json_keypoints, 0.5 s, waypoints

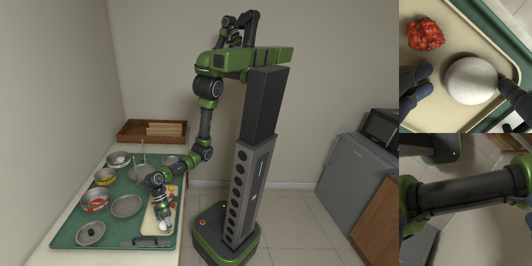R 276 -196 1513, 0 0 -100, 100 0 0, 126, tips 0 -75 146, 12 74 147, -12 74 147. L -40 594 849, 0 0 -100, -100 10 0, 70, tips 0 44 145, 12 -43 147, -12 -43 146. Base. Camera -605 895 1697, 65 -59 -48, -66 -75 3
{"right": {"points": [276.3, -196.2, 1633.4, 202.8, -196.3, 1513.7, 348.9, -196.3, 1513.2], "thumb": [0.0, -74.8, 145.6], "index": [11.5, 73.6, 146.7], "middle": [-11.5, 73.6, 146.7]}, "left": {"points": [-40.3, 594.0, 969.4, -84.9, 598.2, 849.4, 4.2, 589.6, 849.4], "thumb": [0.0, 44.0, 145.3], "index": [11.5, -42.7, 146.7], "middle": [-11.5, -42.6, 146.3]}, "base": [0.0, 0.0, 0.000]}

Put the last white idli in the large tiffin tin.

{"right": {"points": [275.9, -196.1, 1633.5, 202.6, -196.1, 1513.7, 348.7, -196.1, 1513.3]}, "left": {"points": [-40.0, 593.9, 966.3, -84.4, 598.1, 846.2, 4.6, 589.5, 846.3], "index": [11.5, -43.1, 146.7], "middle": [-11.5, -43.0, 146.3]}, "base": [0.0, -0.1, 0.000]}
